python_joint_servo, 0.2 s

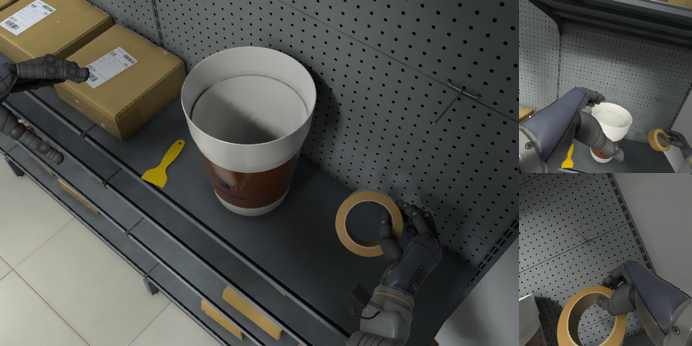R joints 49 44 -67 76 9 2 90, 700 -186 245, 65 73 -22, 72 -51 47, 11, tips 15 33 125, 21 59 126, 4 59 125, -13 55 122, -28 53 109. L joints 62 66 -25 138 65 -89 81, 413 190 466, 56 -64 -52, -83 -43 -36, 96, tips 15 12 123, 21 -106 124, 4 -106 125, -13 -107 122, -28 -104 102. Torso joints 788. Camera 229 -292 972, 44 37 -82, 64 -77 0
right.servo_j([0.851, 0.761, -1.173, 1.320, 0.161, 0.037, 1.571])
right.gripper.move(0.011)
right.move_thumb(0.015, 0.033, 0.125)
right.move_index(0.021, 0.059, 0.126)
right.move_middle(0.004, 0.059, 0.125)
right.move_ring(-0.013, 0.055, 0.122)
right.move_little(-0.028, 0.053, 0.109)
left.servo_j([1.087, 1.156, -0.439, 2.402, 1.130, -1.555, 1.414])
left.gripper.move(0.096)
left.move_thumb(0.015, 0.012, 0.123)
left.move_index(0.021, -0.106, 0.124)
left.move_middle(0.004, -0.106, 0.125)
left.move_ring(-0.013, -0.107, 0.122)
left.move_little(-0.028, -0.104, 0.102)
torso.move(0.788)

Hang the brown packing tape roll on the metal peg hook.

right.servo_j([0.793, 0.658, -1.003, 1.343, 0.127, 0.133, 1.494])
right.gripper.move(0.000)
right.move_thumb(0.017, 0.058, 0.115)
right.move_index(0.020, 0.043, 0.120)
right.move_middle(0.004, 0.054, 0.123)
right.move_ring(-0.012, 0.050, 0.120)
left.servo_j([1.087, 1.155, -0.439, 2.402, 1.131, -1.555, 1.413])
